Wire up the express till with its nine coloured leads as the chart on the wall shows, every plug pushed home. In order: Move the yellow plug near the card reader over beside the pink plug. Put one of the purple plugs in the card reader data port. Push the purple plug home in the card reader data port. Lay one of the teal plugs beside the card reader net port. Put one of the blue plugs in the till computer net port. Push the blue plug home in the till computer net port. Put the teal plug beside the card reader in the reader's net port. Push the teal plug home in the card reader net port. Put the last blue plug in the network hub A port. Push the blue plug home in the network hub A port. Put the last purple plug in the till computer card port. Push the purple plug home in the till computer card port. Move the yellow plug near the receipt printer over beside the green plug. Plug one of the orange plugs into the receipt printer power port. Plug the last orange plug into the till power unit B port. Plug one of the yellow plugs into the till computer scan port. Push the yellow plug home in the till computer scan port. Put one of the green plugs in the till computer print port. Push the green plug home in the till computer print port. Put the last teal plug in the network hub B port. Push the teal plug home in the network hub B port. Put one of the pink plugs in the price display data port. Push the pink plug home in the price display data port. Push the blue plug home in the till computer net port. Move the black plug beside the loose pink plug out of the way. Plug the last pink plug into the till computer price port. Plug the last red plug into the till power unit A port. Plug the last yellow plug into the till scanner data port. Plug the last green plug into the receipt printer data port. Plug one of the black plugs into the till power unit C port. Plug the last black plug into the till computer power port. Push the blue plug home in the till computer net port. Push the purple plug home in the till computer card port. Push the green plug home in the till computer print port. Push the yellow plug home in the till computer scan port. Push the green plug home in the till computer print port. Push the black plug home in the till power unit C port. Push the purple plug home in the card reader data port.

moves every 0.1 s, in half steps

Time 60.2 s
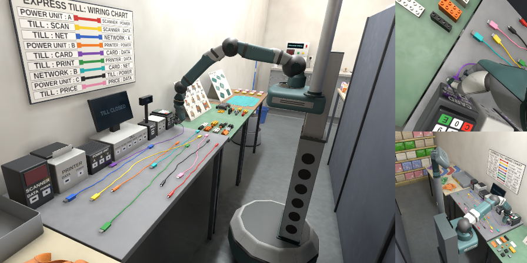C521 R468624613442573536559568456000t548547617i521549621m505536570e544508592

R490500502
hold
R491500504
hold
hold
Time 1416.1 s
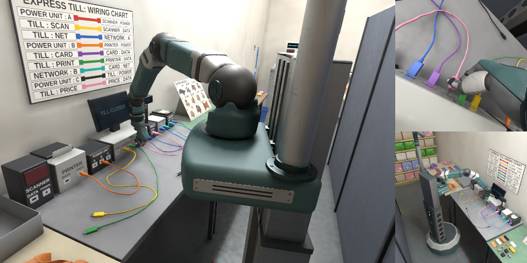C521 R431624524453583528569555454000t547547618i519550621m505537570e474508464

hold
hold
hold
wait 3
R502500500
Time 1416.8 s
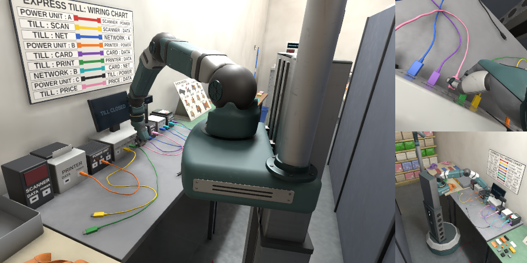C521 R431624524453583528569555454000t547547618i519550621m505537570e474508464

hold
hold
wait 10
R502484500
R502472501
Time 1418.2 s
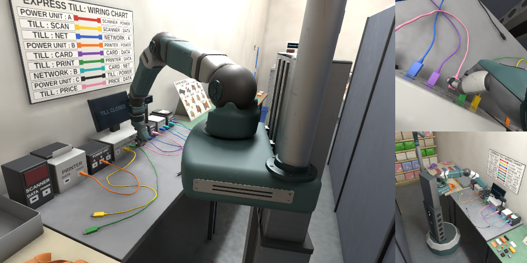C521 R431624523453584528569555453000t547547618i519550621m505537570e474507464

R506474507502502501500
R507484513505504505500
R510492524510506506500
R513496534513508509500
